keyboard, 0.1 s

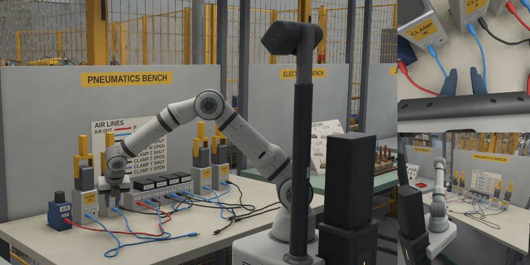R -317 529 1801, -16 86 49, 95 -1 31, 24. Base. Camera 633, 0 15 99, 100 0 0

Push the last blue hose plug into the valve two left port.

> d13 f2 s3 e4
